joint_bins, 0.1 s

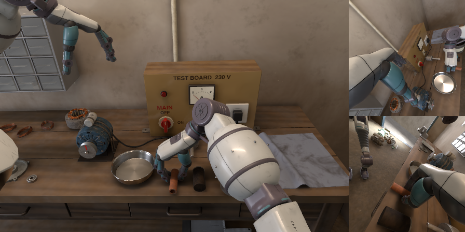R joints 104 14 -67 89 102 -90 -62, 636 159 825, 0 0 -100, -71 71 0, 19, tips 21 37 153, 29 76 154, 6 76 154. L joints 137 82 -57 123 91 -98 40, 550 407 1178, 0 0 -100, -100 0 0, 119, tips 21 14 152, 30 -130 154, 6 -130 154. Torso joints 289. Camera 247 -300 1433, 56 63 -53, 73 -68 -4

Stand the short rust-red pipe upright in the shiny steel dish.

129 130 132 134 126 131 130 9 128 128 128 128 128 128 128 128 128 128 128 128 128 128 128 128 255 128 128 128 128 128 128 128 128 128 128
